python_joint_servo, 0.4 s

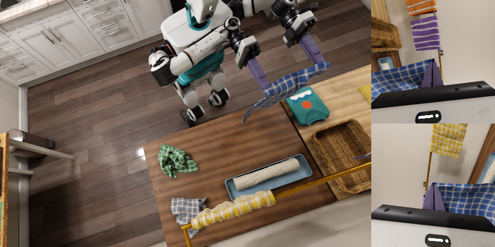R joints 129 13 -87 104 48 -102 1, 542 -34 1342, 97 -17 -16, -16 3 -99, 2. L joints 116 51 -76 116 52 -71 -28, 580 169 1344, 97 -16 -18, 18 -3 98, 2. Torso joints 347. Base. Camera 739 -385 1976, -36 7 -93, 53 84 -14
right.servo_j([2.246, 0.227, -1.523, 1.814, 0.845, -1.784, 0.012])
right.gripper.move(0.002)
left.servo_j([2.030, 0.883, -1.323, 2.026, 0.909, -1.244, -0.483])
left.gripper.move(0.002)
torso.move(0.347)
base.move(0.000, 0.000, 0.000)

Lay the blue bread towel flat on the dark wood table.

right.servo_j([2.192, 0.204, -1.583, 1.674, 0.784, -1.739, -0.015])
right.gripper.move(0.003)
left.servo_j([1.926, 0.812, -1.341, 1.837, 0.871, -1.032, -0.590])
left.gripper.move(0.003)
